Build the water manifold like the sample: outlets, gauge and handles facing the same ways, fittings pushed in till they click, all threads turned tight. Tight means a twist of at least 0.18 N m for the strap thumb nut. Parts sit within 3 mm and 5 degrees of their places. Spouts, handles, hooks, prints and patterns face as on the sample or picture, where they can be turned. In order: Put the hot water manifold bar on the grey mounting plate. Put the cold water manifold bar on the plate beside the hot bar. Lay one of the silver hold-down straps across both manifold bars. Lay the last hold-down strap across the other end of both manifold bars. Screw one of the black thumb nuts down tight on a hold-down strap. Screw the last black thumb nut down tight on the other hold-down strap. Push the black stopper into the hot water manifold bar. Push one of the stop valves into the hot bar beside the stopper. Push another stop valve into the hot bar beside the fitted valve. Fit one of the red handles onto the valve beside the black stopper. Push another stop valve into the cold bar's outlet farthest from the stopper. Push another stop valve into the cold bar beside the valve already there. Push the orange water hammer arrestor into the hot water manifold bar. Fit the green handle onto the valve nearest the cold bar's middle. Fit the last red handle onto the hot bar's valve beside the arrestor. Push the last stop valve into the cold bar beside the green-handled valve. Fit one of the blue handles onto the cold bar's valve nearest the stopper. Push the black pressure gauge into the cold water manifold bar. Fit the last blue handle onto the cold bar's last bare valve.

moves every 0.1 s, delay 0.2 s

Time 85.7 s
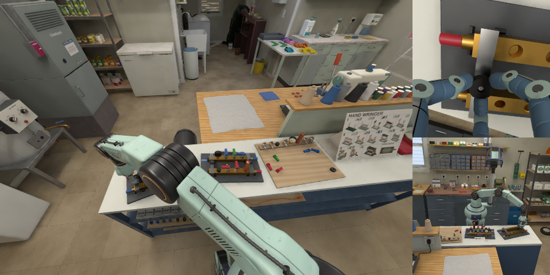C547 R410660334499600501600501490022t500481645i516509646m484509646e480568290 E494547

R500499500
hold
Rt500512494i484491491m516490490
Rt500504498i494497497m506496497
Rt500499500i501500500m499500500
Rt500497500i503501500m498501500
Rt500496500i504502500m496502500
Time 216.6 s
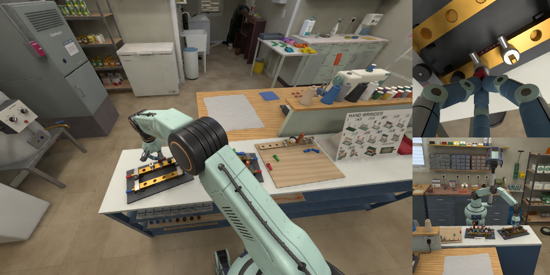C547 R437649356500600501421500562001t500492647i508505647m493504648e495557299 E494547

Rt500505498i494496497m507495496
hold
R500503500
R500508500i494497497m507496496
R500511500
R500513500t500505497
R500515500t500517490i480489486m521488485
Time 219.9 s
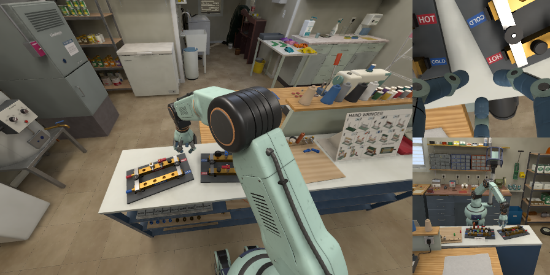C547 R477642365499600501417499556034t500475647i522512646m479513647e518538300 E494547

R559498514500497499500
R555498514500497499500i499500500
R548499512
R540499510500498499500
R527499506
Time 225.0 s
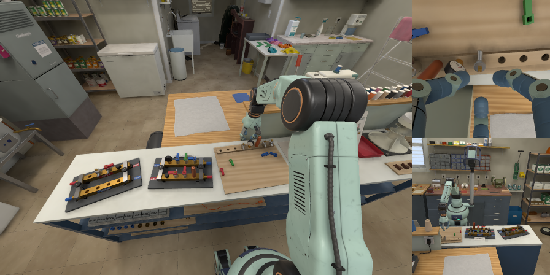C547 R561640386500600500409500541032t500476647i521512647m479512647e555538308 E494547

R557500514500497500500
R555504514500497499500
R552511514501497499500
R540522511501498499500
R525530506
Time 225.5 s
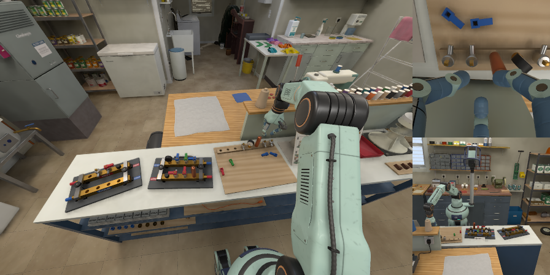C547 R592639393499600499406500535032t500476647i521512647m479512647e570549315 E494547

R512530503
R505526501
R501514501
hold
hold
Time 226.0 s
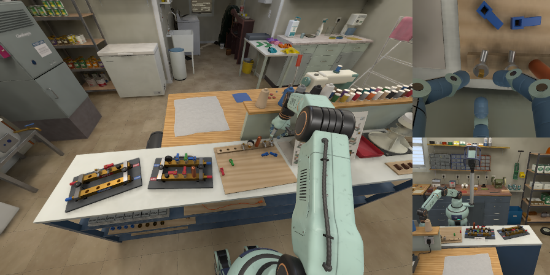C547 R605653397500600500406500533032t500476647i521512647m479512647e577562319 E494547

hold
R500508500
R499516500
R499521499
R500521499
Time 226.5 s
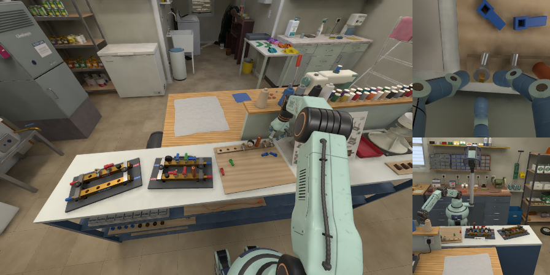C547 R605655397500600500406500533032t500476647i521512647m479512647e578563320 E494547

R500516500
R500510500
hold
R500501500
R500500500
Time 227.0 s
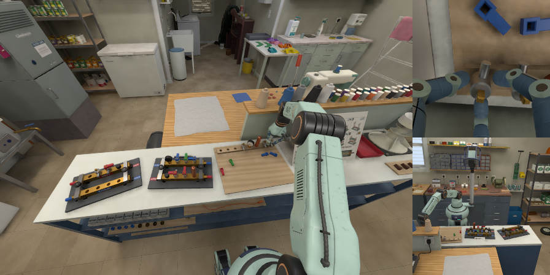C547 R605665396500600500406500533032t500476647i521512647m479512647e578567322 E494547

hold
Rt500506500i495497500m505497500
Rt500510500
Rt500505500i495497500m505497500
Rt500500499i495497500m505497500
Rt500507497i492495496m508495496
Rt500520490i478487485m523487485
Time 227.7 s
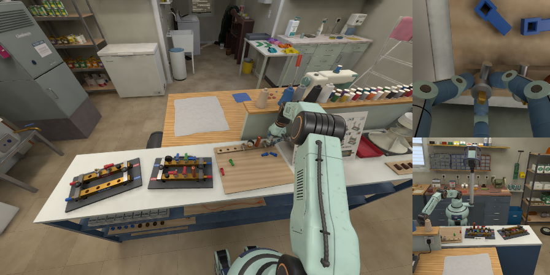C547 R605665397500600500406500533022t500482647i517510647m483510647e578567322 E494547

Rt500530483i467482473m533481473
Rt500530481i466481471m534481471
R500498500t500529482i467481473m534481472
R500488500t500523487i473484480m528484479
R499476500t500520490i476486484m525486484
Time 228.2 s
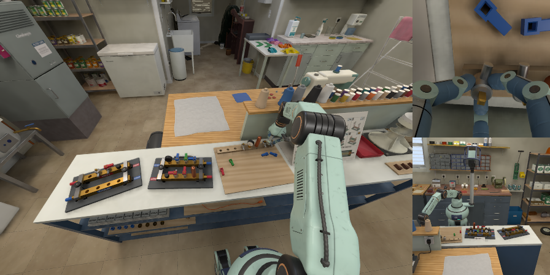C547 R605665396500600500406500533018t500484646i515509646m485508646e578568322 E494547

R498465500
R496458498
R485454494500499500500t500522487i474484481m528484480
R471458489500498500500t500524486i471483479m530483478
R457472485499498500500t500526484i469482476m532482475
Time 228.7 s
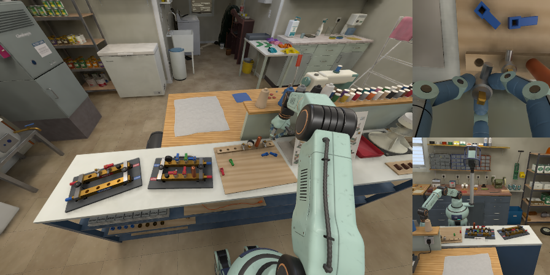C547 R604649396500600500406500533018t500484646i515509646m484509647e577560319 E494547

R448487481499497500500i470482476
R444496480500496501500i470482477m531482476
R444500479500496501500t500525485
R445502479499496500500
R444502479499496500500
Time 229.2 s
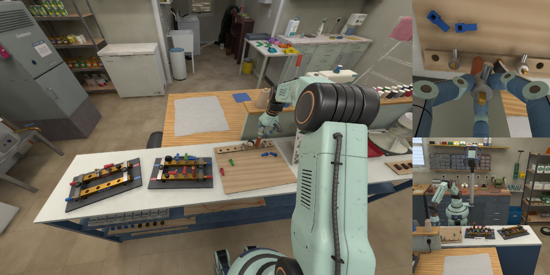C547 R578638387500600501404500528018t500484646i515509646m484509646e564541310 E494547

R443502479500496501500
R443501479500496501500
R444501479499496501500
R445502479499496500500
R444502479500496500500
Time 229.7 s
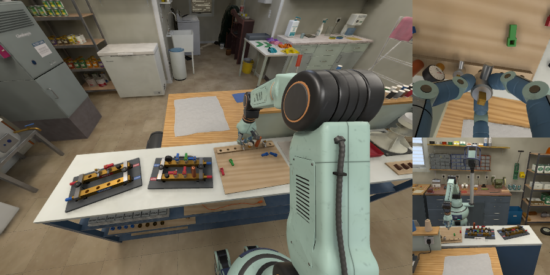C547 R547640375500600500402500520018t500484646i515509646m484509646e550531302 E494547

R444501479500496501500
R448501481500497501500
R453502483499498501500
R460501485499498501500
R469501488
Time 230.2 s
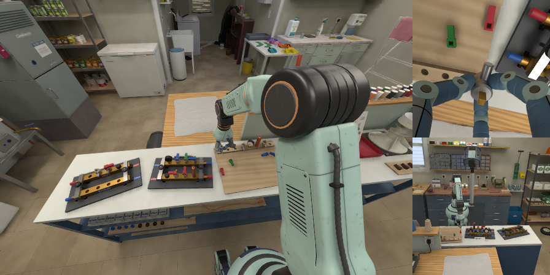C547 R517641364501600501401500514018t500484646i515509646m484509646e538528297 E494547

R483500493500499500500
R495500498
hold
R501500501500500501500
hold
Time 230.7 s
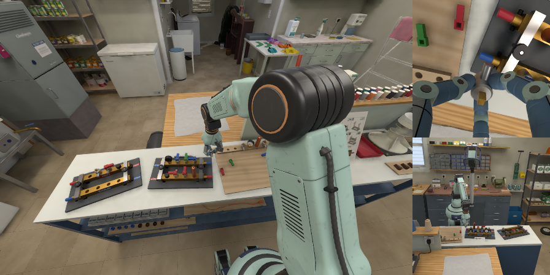C547 R506641360501600500401501512018t500484646i515509646m484509646e532528295 E494547

R500499500
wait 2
B500501500
B500505500
B500510500
B500516500
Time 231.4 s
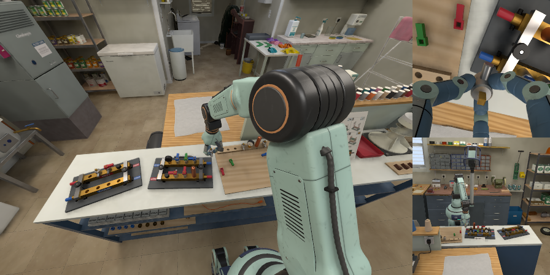C547 R506641360500600500401500512018t500484646i515509646m484509646e532528295 E494547

Ri470481477m532482475 B500521500
B500525500
B500528500
B499531500
B499533500
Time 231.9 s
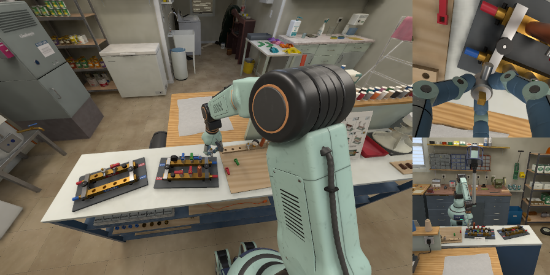C547 R506641360500600500401500512018t500484646i515508646m485509646e533528295 E494547

B500535499
B500536499
B500536500
B500535500
B499534500
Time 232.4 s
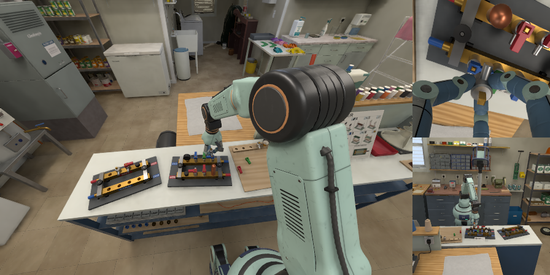C547 R506641360500600500401500512018t500484646i515508646m485509646e531528295 E494547

B499532500
B500529500
B500525500
B500521500
B500517500
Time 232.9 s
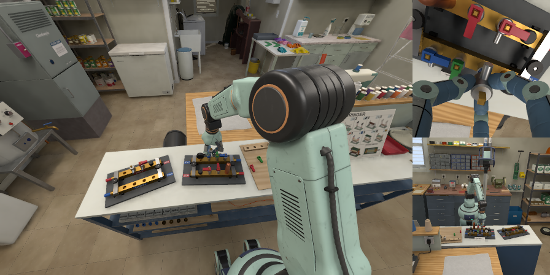C547 R507641360500600500401500512018t500484646i515508646m485509646e533528295 E494547

B500512500
B500506500
hold
hold
hold
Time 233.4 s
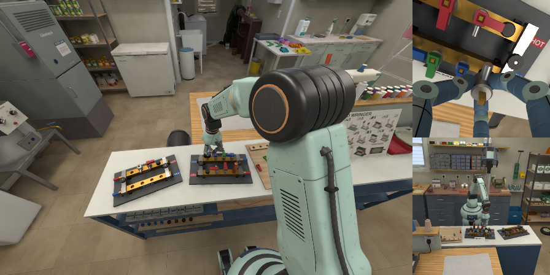C547 R507641360500600500401500512018t500484646i515508646m485509646e533528295 E494547

hold
hold
hold
hold
R487500495
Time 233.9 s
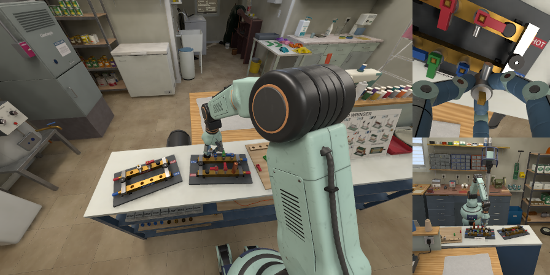C547 R506641360500600500401500512018t500484646i515508646m485509646e533528295 E494547

R472501490500499500500
R460501485500498500500
R454502483500497500500
R449502481500497500500
R445502479500497500500
